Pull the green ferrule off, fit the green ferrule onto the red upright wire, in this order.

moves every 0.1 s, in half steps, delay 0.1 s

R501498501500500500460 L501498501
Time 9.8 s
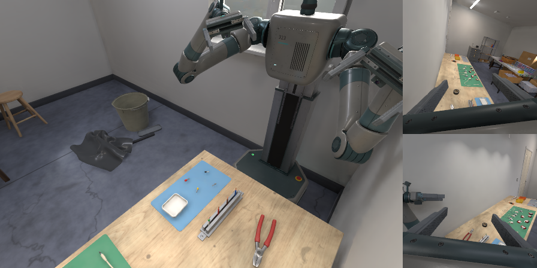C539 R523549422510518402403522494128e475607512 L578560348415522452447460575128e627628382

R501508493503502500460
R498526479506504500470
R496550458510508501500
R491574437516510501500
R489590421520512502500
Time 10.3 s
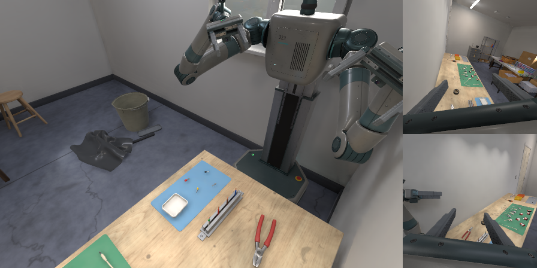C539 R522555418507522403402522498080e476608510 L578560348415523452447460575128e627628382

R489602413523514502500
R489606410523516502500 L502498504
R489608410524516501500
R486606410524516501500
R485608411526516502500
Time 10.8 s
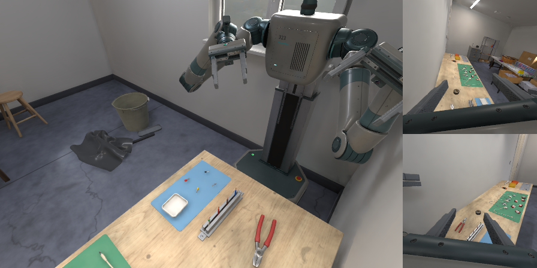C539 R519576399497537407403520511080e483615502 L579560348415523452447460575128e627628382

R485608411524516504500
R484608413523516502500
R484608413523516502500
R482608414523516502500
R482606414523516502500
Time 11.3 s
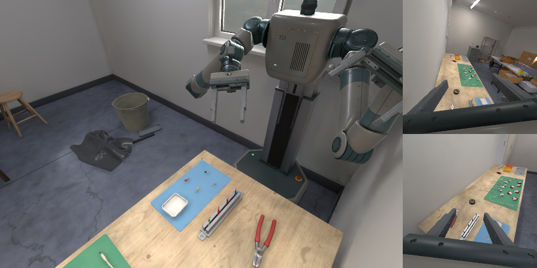C539 R516599379487553416404516525080e491619492 L579560348415523452447460575128e627628382

R481606416523516502500
R478606416524516501500
R478608416524516501500e538474442
R477608417523516502500e531458441
R474608420523516502500e525440438
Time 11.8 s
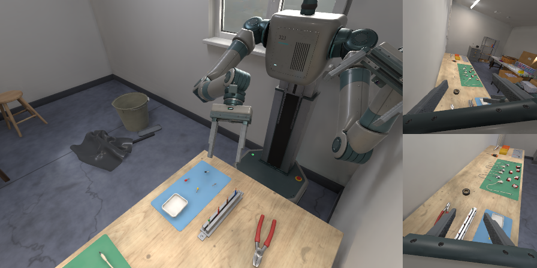C539 R512623361478567429408509538080e501618481 L579560348415523452447460575128e627628382

R471602426523514502500e528434438
R470594433521514501500e541438434
R470578447516512501500e542448441
R476558461513510501500e540456452
R482534478e525466468
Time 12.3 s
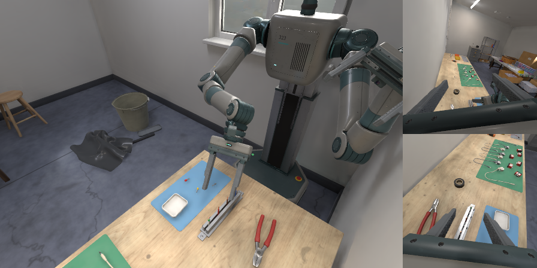C539 R506644345470577443412501547080e508606468 L579560348415523452447460575128e627628382

hold
hold
hold
hold
hold
hold
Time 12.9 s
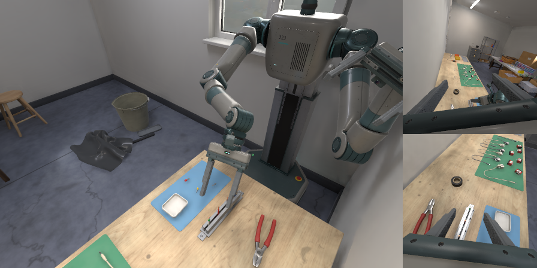C539 R504647343469578445413500549080e510602464 L579560348415523452447460575128e627628382

hold
R502496504
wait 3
R496506499500500500460
R490518490500500500460
R484536479500500500464
R481548471
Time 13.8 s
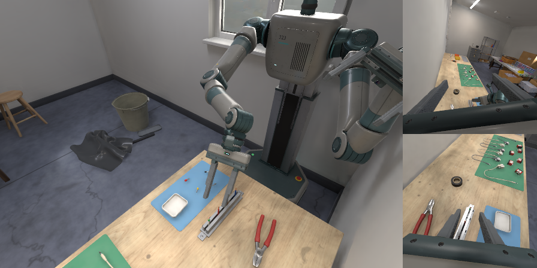C539 R504648342469578445413500549040e511602464 L579560348415523452447460575128e627628382

R479556467e550492465
R479552467e554484463
R481540474e551482466
R487526482
R491512492
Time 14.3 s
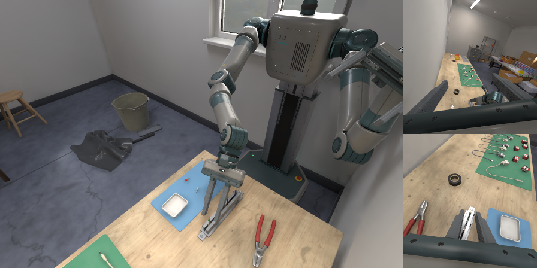C539 R500659335469578446413500549032e520600458 L579560348415523452447460575128e627628382

R496504499
hold
hold
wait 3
R502496507
hold
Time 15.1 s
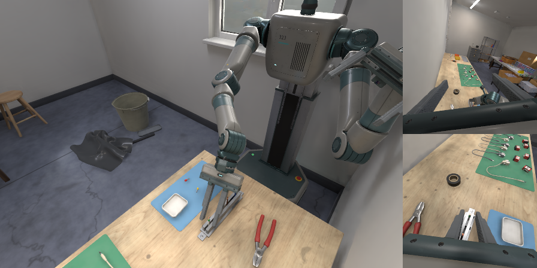C539 R499661334469578445413500549032e523600456 L579560348415523452447460575128e627628382

hold
hold
R500496506500500500468
hold
hold
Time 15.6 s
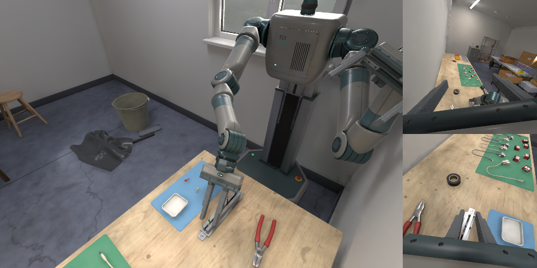C539 R499661334469578445413500549030e523600456 L579560348415523452447460575128e627628382

hold
hold
R500492506
R500486506
R500476506
R500466506
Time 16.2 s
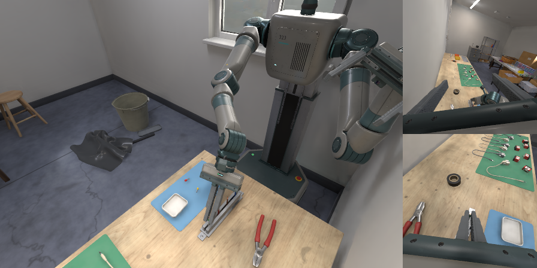C539 R499661334469578445413500549006e522600456 L579560348415523452447460575128e627628382

R500458506
R502456507
R510456515
R522460526
R535472542
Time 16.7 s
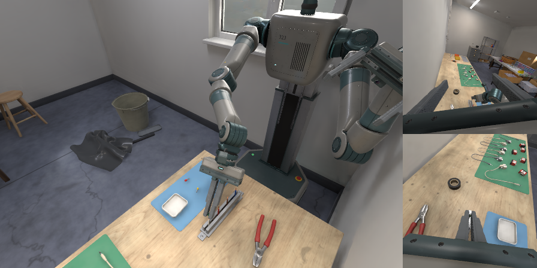C539 R499653334469578445413500549006e519597457 L579560348415522452447460575128e627628382

R544490553
R541508547
R531520535
R517526519
R507522510
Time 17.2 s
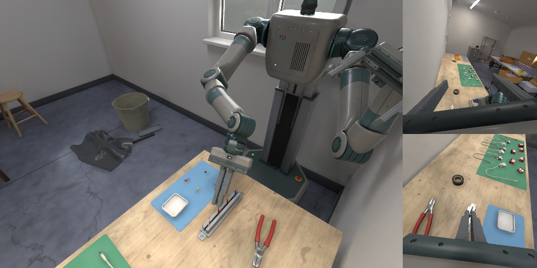C539 R506651342469577445413500549006e511601463 L579560348415522452447460575128e627628382

R503514506
hold
hold
R500498503
hold
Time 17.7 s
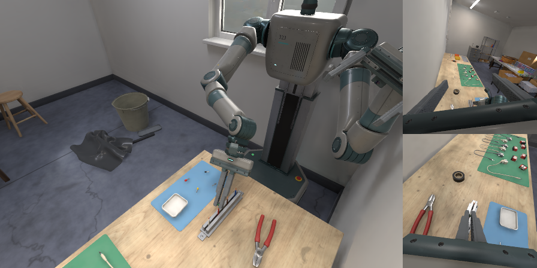C539 R507655343469578445413500549006e511603464 L579560348415523452447460575128e627628382

hold
R500500503
R500504503
R500508503
R500508503
R500506503
R500504503
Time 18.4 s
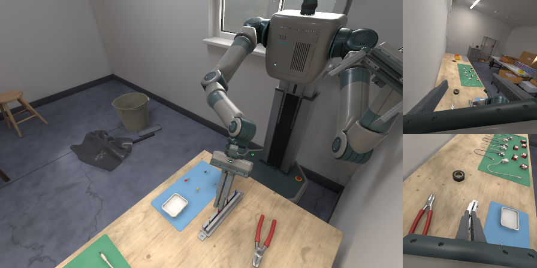C539 R507656343469578445413500549006e511604464 L579560348415523452447460575128e627628382

R500504503
R500504503
R502506504
R502506504
R502508504
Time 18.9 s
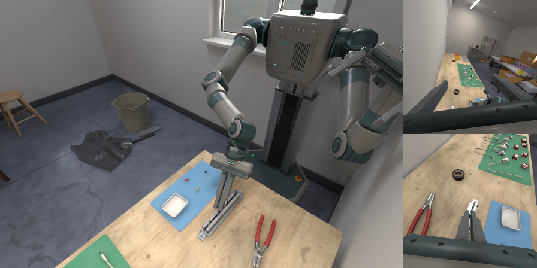C539 R507658343469578445413500549006e512604464 L579560348415523452447460575128e627628382

R500510506
R502510504
R502510504
R502510504
R502510504
